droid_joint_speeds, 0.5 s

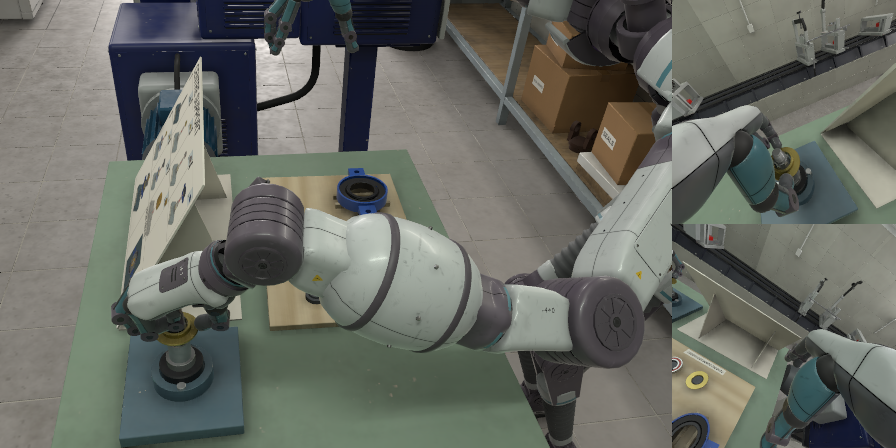R joints 120 41 -69 116 66 -98 69, 693 -85 1198, 0 0 -100, 100 0 0, 119, tips 21 -14 152, 30 130 154, 6 130 155. L joints 85 40 -25 69 56 -78 10, 931 437 1020, 0 -23 -97, -100 -1 1, 29, tips 24 -25 136, 24 -92 137, 9 -56 79. Torso joints 435. Base. Camera 842 1037 1658, -15 -78 -61, -99 14 5

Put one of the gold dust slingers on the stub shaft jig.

[0.00, 0.00, 0.00, 0.00, 0.00, 0.00, 0.00, 0.00, 0.000, 0.000, 0.000, 0.000, 0.000, 0.000, 0.000, 0.000, 0.000, -0.03, -0.02, 0.01, -0.08, 0.08, 0.05, -0.20, 0.88, 0.000, 0.000, 0.000, 0.000, 0.000, 0.000, 0.000, 0.000, 0.000, 0.000, 0.000, 0.000, 0.000]
